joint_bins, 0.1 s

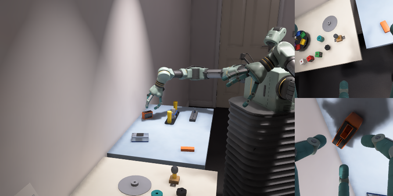R joints 74 60 -68 88 -147 99 71, 592 -463 895, 36 -17 -92, -21 94 -25, 61, tips 0 -39 147, 33 19 146, -34 19 146. L joints 100 64 -45 140 -129 117 -72, 411 246 1177, 74 -23 -63, -31 -95 -2, 142, tips 0 82 147, 71 -41 147, -71 -41 147. Torso joints 305. Base. Camera 1034 1256 1483, -23 -93 -29, -97 24 -1

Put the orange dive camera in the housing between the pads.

133 120 123 107 134 135 113 110 128 128 128 128 128 128 128 128 128 128 128 128 128 128 128 128 255 128 128 128 128 128 128 128 128 128 128 128 128 128
